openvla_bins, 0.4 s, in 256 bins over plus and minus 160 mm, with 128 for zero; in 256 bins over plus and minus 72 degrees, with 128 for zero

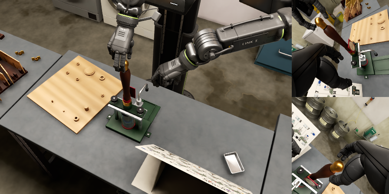R -65 -108 805, -2 59 81, -37 74 -56, 46, tips 12 10 104, 20 69 105, 5 69 105, -8 33 54, -18 33 47. L 70 -49 859, -3 59 81, 100 -3 5, 50, tips 12 -8 104, 20 -70 106, 5 -71 105, -8 -34 56, -18 -33 50. Base. Camera 985, 2 -59 -81

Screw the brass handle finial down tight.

117 112 139 128 128 128 146 128 128 128 128 128 128 128 128 128 128 129 129 127 128 129 128 128 128 128 128 128 157 128 128 128 128 128 128 128 128 128 128 128 128 128 128 128 128 128 128
